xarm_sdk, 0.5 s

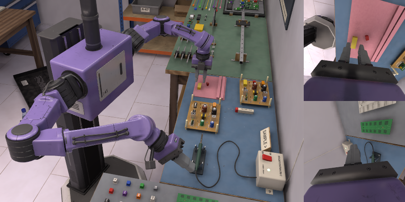R 593 -246 953, 74 21 -64, -62 -17 -77, 0. L 377 386 855, 0 -1 -100, 96 27 0, 26. Base. Camera 835 -920 1748, -39 70 -60, 87 49 -1
right.set_servo_cartesian([593.5, -246.5, 952.6, -130.1, 0.1, -74.4])
right.set_gripper_position(0)
left.set_servo_cartesian([376.9, 385.9, 855.0, -179.9, 0.5, 105.7])
left.set_gripper_position(235)
base.move(0.0, 0.0, 0.0)

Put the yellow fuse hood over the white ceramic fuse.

right.set_servo_cartesian([593.7, -246.4, 952.8, -130.1, 0.1, -74.5])
left.set_servo_cartesian([377.1, 386.8, 840.3, -180.0, 0.1, 105.7])
